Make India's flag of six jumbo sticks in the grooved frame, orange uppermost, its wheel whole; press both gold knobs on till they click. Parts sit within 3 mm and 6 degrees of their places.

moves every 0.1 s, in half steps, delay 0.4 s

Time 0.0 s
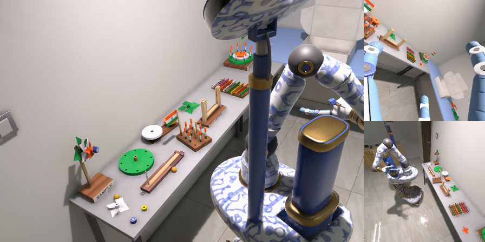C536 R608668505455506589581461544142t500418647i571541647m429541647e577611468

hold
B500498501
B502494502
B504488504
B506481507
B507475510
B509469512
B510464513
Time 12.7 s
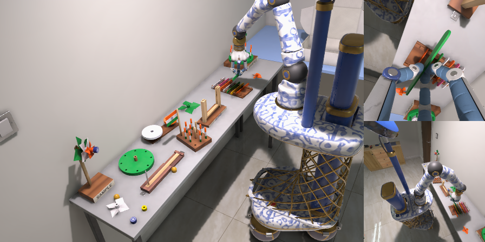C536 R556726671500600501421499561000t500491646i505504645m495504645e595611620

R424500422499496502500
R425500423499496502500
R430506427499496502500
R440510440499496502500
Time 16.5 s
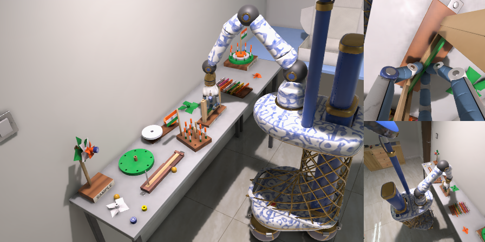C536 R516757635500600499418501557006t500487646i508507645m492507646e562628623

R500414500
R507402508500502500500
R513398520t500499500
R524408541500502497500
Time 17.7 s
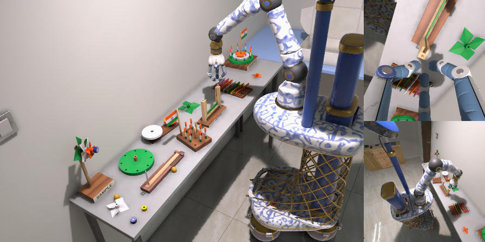C536 R530722658500600499421501561017t500483646i514508646m486508647e586614620

R545566577503504500500
R541570574
R543572573502504501500
R539572567502504501500
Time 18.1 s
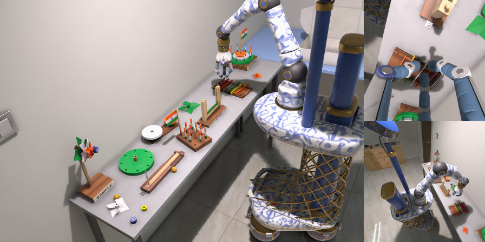C536 R542732677500600499422501563017t500483646i514508646m486509647e585618631

R535570559
R524560544503502500500
R515544529
R509522514
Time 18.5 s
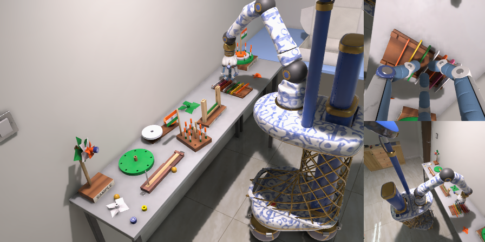C536 R551748692500600499424501565017t500483646i514508646m486509647e584628645

R502506504
hold
R500500497
hold
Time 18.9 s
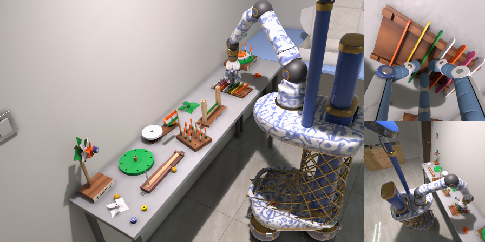C536 R555757699500600500424500565017t500483646i514508646m486508647e584634652

R500510500
R499522502
R499526502
R499524502
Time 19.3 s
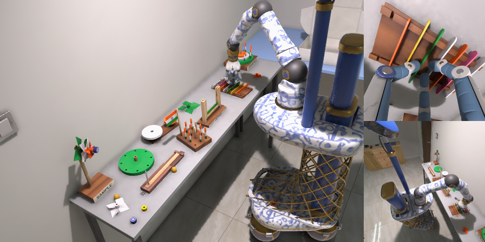C536 R555758699500600500424500565017t500483646i514508646m486508647e583634652

R500522500
R500520500
R500514500
hold
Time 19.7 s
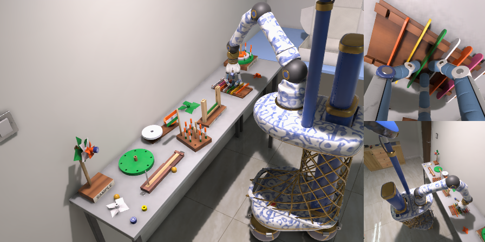C536 R555763699500600500424500565017t500483646i514508646m486508647e582638654

hold
Rt500501500i499499500m502499499
Rt500505500i496498500m505497499
Rm505497500
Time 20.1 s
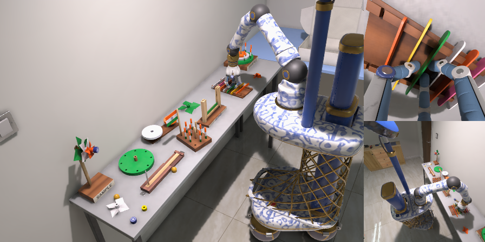C536 R555766699500600500424500565017t500483646i514508646m486508647e581639655

Rt500505500i496498500
Rt500505500i496497500m504497500
Rt500505500i496497500m505497500
Rt500499500i496497500m501499500
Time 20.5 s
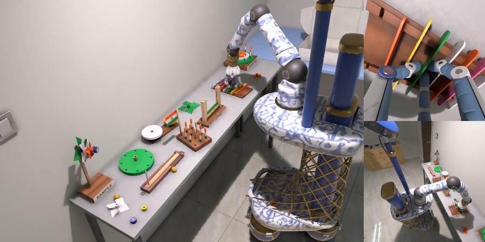C536 R555766699500600500424500565010t500487647i511507646m489507646e581639655

Rt500499499i495497499
Rt500506497i495497497m506496496
Rt500518491i482489487m520488486
Rt500528483i471483474m531482473
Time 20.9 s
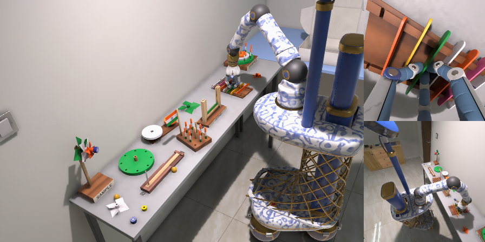C536 R555766699500600500424500565005t500489648i509506647m492505648e581639655

Rt500530479i467480467m534479467
hold
R500486500
R500470500i469480468
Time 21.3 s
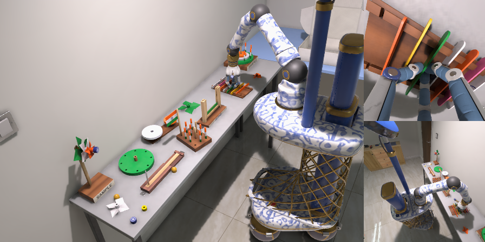C536 R555766699500600500424500565000t500491646i505504646m494504646e581639655

R498448496
R494428491500498500500
R488412476
R479406464498496499500
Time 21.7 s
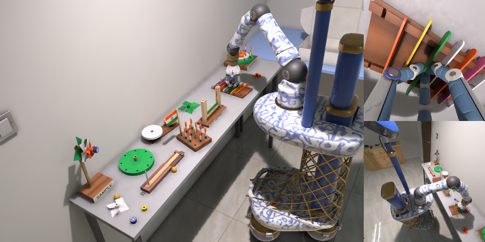C536 R555763699500600500424500565000t500492646i505504646m495504646e582637654

R472404454498496499500
R468408446498496499500
R464418435498496499500
R456432426
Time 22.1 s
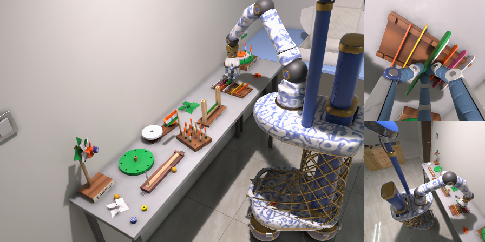C536 R552745695500600501423500564000t500492646i505504645m495504646e585627644

R450452417498496499500
R446472409
R443486404498496499500
R443496404
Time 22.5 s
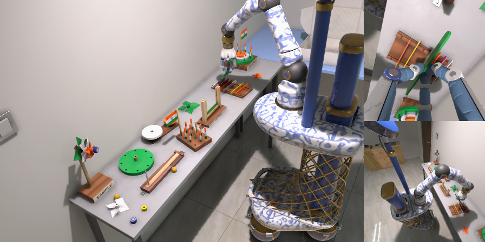C536 R544727681500600501422500562000t500492646i505504645m495504646e587617630

R443500404497496500500
R443500404
R446504406499496502500
R450508414
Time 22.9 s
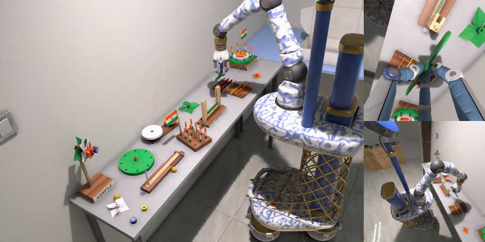C536 R532723661501600501420501560000t500492646i505504645m495504646e585614621

R461510433
R472510454498498499500
R485506476
R496502492
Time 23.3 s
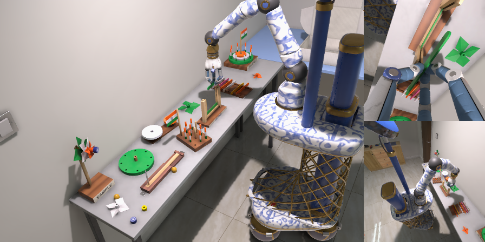C536 R519724641501600501418500558000t500492646i505504645m495504646e581614615

R501500498499500502500
hold
hold
R500512500
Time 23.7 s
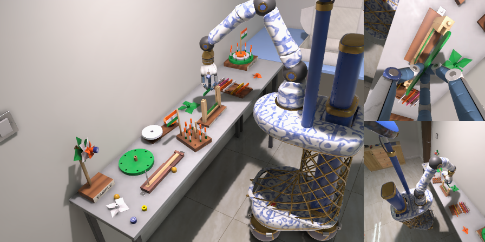C536 R515725635502600500418501557000t500492646i505504645m495504646e578615614

R501526498501500498500e486510512
R500532497502500497500
R500528500
R500526500
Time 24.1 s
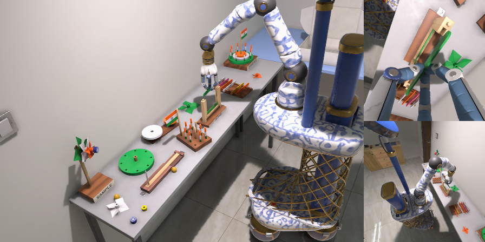C536 R515726635501600500418501557000t500492646i505504645m495504646e577615614

R502530501
R502544501
R501558498
R501566498
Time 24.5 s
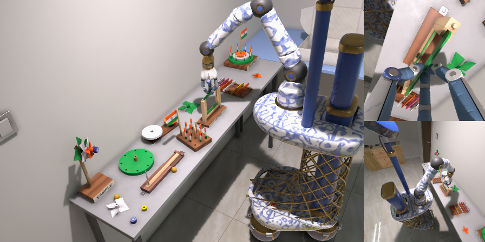C536 R515733635503600501418502557000t500492646i505504645m495504646e574618616

R501566498
R503552500
R503536500
R501518498
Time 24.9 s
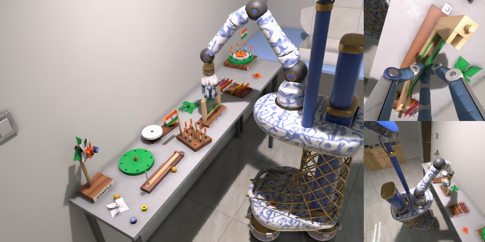C536 R516745635503600501418502557000t500492646i505504645m495504646e568622619

R501506498
hold
hold
Rt500518489i479487483m522486483
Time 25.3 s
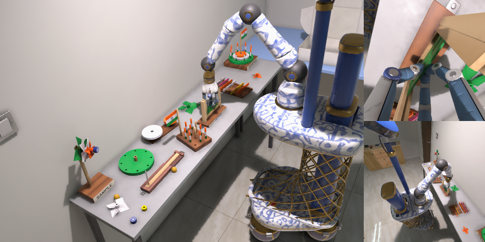C536 R516753635503600501418502557000t500492646i505505645m495505646e563626621

R501502498t500503499i496497498m504497498
Rt500499500i501500500m499500500
Rt500499500i501500500m499500500
Rt500498499i501500499m499500499
Rt500498499i502500499m498500499
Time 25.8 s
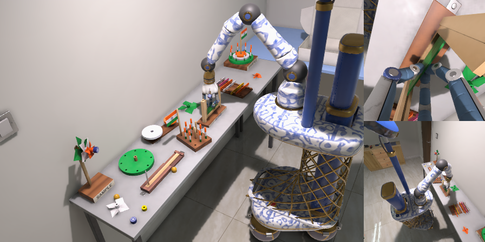C536 R516753635503600501418501557000t500491646i506505646m495505646e563626621

Rt500494500i506502500m493502500
Ri508502500m492502500
R502488501i509502501m491502501
R500470500i505501501m495501501
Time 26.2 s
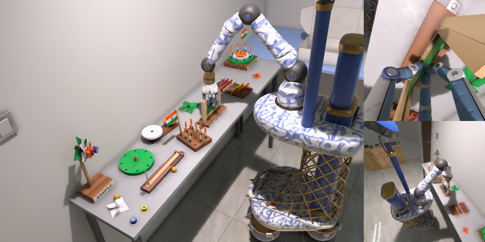C536 R516753635503600501418502557005t500489646i507507646m493507646e563626621

R500448500i501500500m499500500
R500426503i499499500
R503410512500502500500
R505404526500504500500m501499500
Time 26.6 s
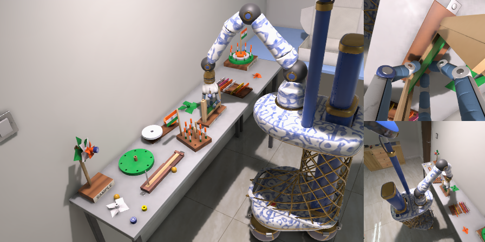C536 R516750635503600501418502557019t500484646i515509646m484509647e565625620

R509416547
R514434571500502500500
R517458591500504500500
R519482600
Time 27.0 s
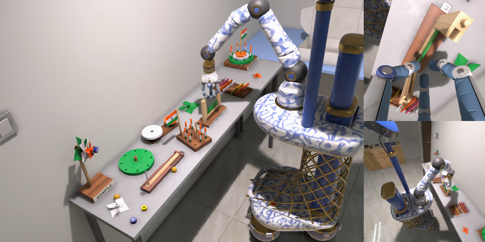C536 R516732637502600501419501558018t500483646i515508646m485509646e575617617

R518500605500502500500
R520512603500502500500
R519524600502504501500
R519534597502504501500
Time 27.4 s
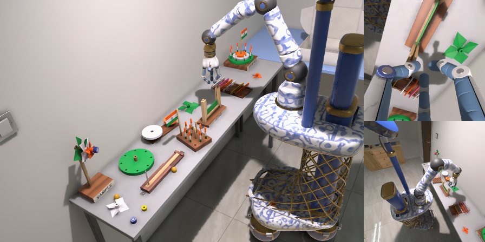C536 R520722655502600501420501560017t500483646i515508646m485508646e580616621

R519542595
R519550590502502501500
R518554589502504501500
R516556588502504501500
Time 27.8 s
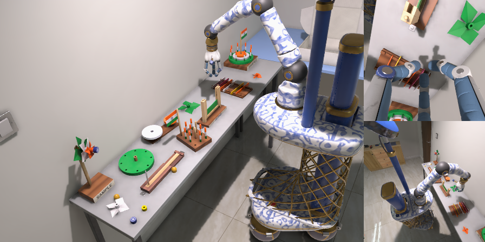C536 R525727677502600500421501562017t500484646i515508646m485508646e578622632

R516556585e498556562
R516558585500502503500
R515558579500504503500
R515560569
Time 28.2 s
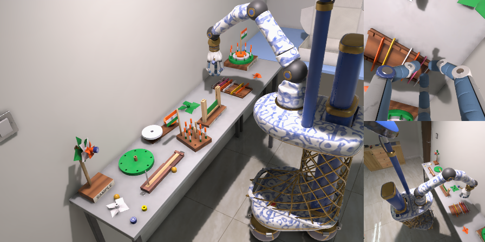C536 R529739696501600500423501563017t500484646i515508646m485508646e575633645

R511554551503502502500
R506542535503502502500
R502524517
R501510506
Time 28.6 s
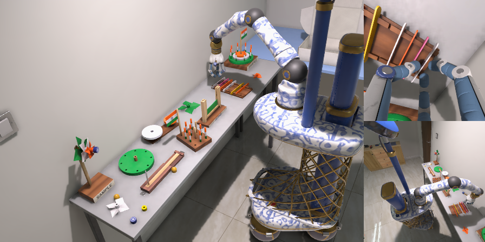C536 R533752713501600499424501565017t500484646i515508646m485508646e575647658

hold
hold
R498498499
hold
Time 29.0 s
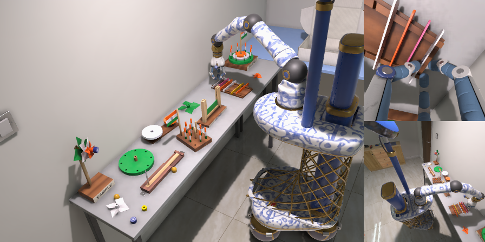C536 R534758718500600500424500565017t500484646i515508646m485508646e575653661

hold
R498498499
hold
hold
R500502500
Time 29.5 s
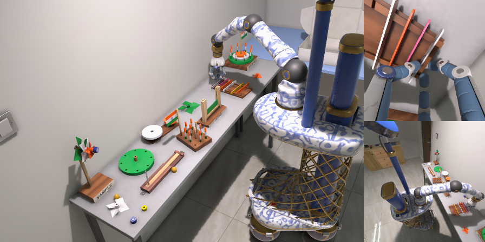C536 R534758718500600500424500565017t500484646i515508646m485508646e575653661

R502514501
R503528502500502500500
R503534502
R500530500
R500518500
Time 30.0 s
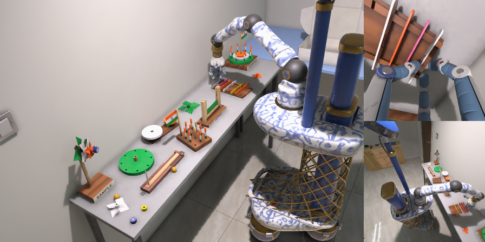C536 R534759718500600500424500565017t500484646i515508646m485508646e574654661

R500506500
hold
hold
Rt500502500i498499500m502499500
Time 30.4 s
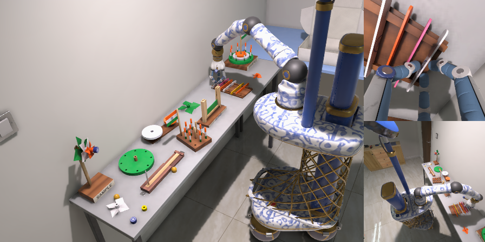C536 R534765718500600500425500566017t500484646i515508646m485508646e573657663

Rt500504500i496498500m504498500
Rt500504500m504498500
Rt500504500i496498500m504498500
Rt500504500i496498500m504498500
Rt500504500i496498500m504498500
Rt500499500i496497500m502499500
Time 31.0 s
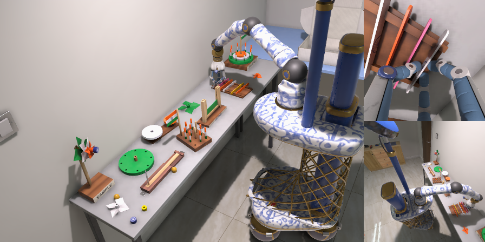C536 R534765718500600500425500566011t500487646i512507646m488507647e573657663

Ri495497500m500500499
Ri495496499
Rt500513494i487492491m514491491
Rt500524486i476485479m527484480
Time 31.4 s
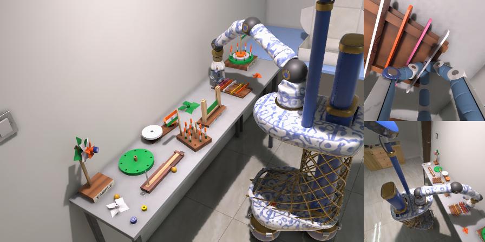C536 R534765718500600500425500566005t500489647i509506647m491506647e573657663

Rt500531479i468481467m534480469
R500498500
R500484500t500528480
R500468500m531481470
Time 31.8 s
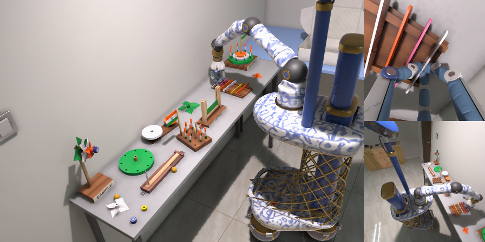C536 R534765718500600500425500566000t500490646i505504646m494504645e573657663

R500448493500498500500
R497430485
R493420467498498499500
R490416447498496499500
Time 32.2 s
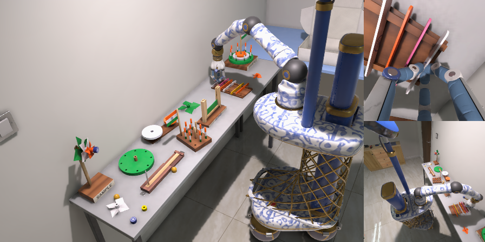C536 R534762718500600500425500566000t500491646i505504646m495504645e574655662

R486418432
R484424425500496497500
R484428422500496497500
R483434419498496499500
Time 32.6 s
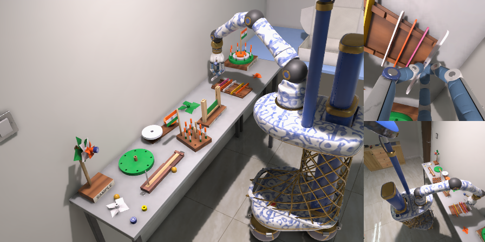C536 R532745712500600500424500564000t500491646i505504646m495504645e576642655

R482444411
R481458403498496499500
R479474399
R479488396498496499500
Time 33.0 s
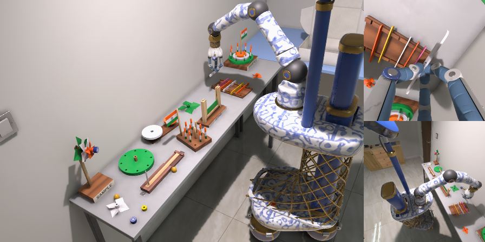C536 R529729695500600501422500562000t500491646i505504646m495504645e578628642

R479496396
R479500396498498499500t500527481
R479500396498496499500
R479500396
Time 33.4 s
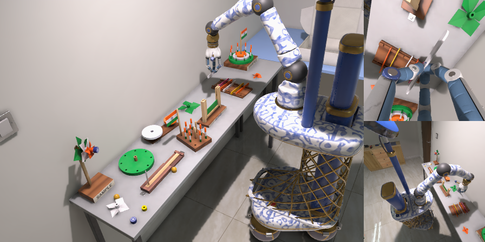C536 R524723673500600501420500561000t500491646i505504646m495504645e580620629

R481504400498498499500
R482508411498496499500
R486510432
R490508454
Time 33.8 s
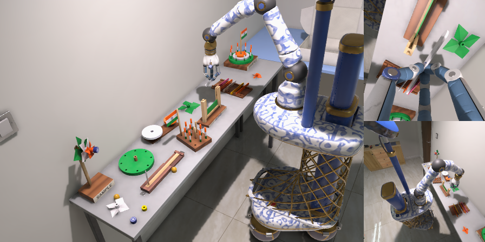C536 R519723651501600501419500559000t500491646i505504646m495504645e580616619

R496506479497500500500
R499502494
hold
hold
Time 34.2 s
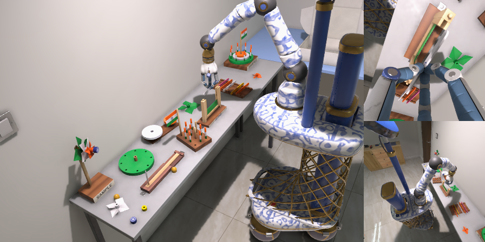C536 R515725636502600501418501557000t500491646i505504646m495504645e578615614

hold
hold
hold
R502500501
hold
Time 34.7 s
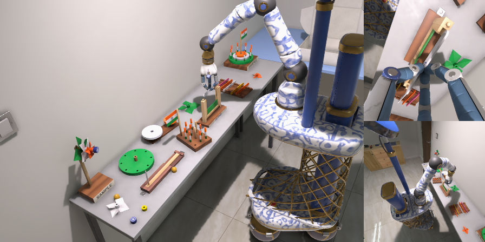C536 R515725635501600500418501557000t500491646i505504646m495504645e578615615

hold
R500500500
hold
R498508499
R497522500501502498500
R497530500501504498500
R500530500
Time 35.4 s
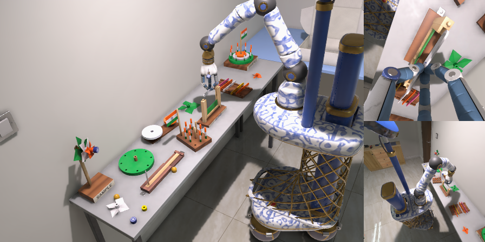C536 R515725635501600500418501557000t500491646i505504646m495504645e578615615

R500532500
R500538500
R500548500
R500560500
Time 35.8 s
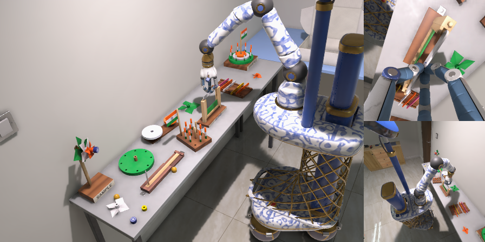C536 R515731635502600500419502559000t500491646i505504646m495504645e575617616

R500560500
R502544501
R502524501
R500510500
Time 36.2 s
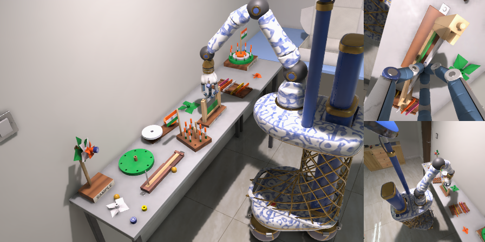C536 R515741635502600500419502559000t500491646i505504646m495504645e569621618

hold
hold
Rt500515491i482489486m518489487
R500502500t500499500i499500500m501500500
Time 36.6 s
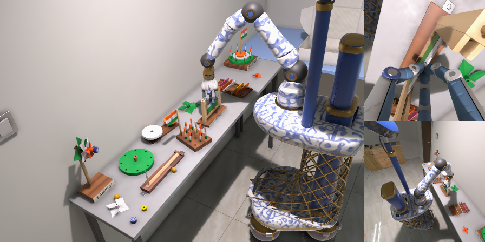C536 R515748635502600501419501559000t500491646i505504646m495504645e566624620

Ri501500500m499500500
Rt500499500i501501500m499501500
Rt500499499i501500499m499500499
Rt500498499i502501499m498501499
Rt500495500i506503500m495502500
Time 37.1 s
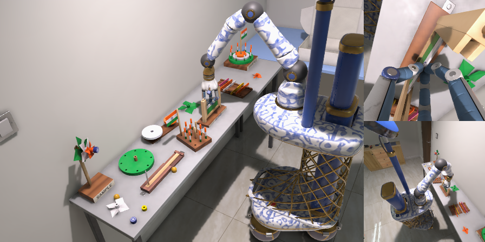C536 R515748635502600501419501559002t500489646i506505647m493505645e566624620

R500498500t500494501m494502502
R500486500t500496501i505502501m495502502
R500468500t500500501m497501501
R503444502i502500500
R506422509500502500500t500501500
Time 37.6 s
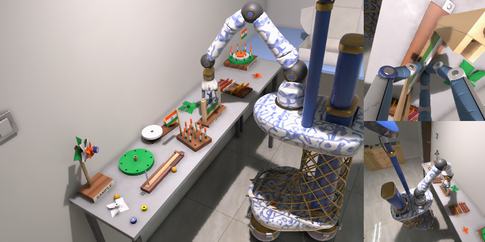C536 R515748635502600501419501559009t500485646i510507646m490507645e566624620

R512414527m499500500
R522418547500502500500
R532438567500504500500
R540460583
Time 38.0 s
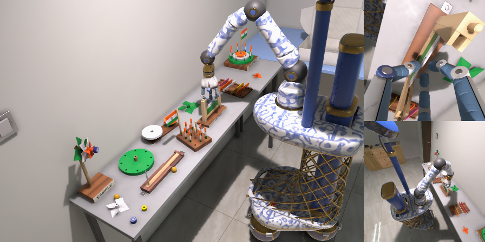C536 R516739635502600501419501559016t500484647i514508646m487508646e572619617

R543482593500502500500
R544502594500502500500e517506538
R544516591500504500500
R542526590
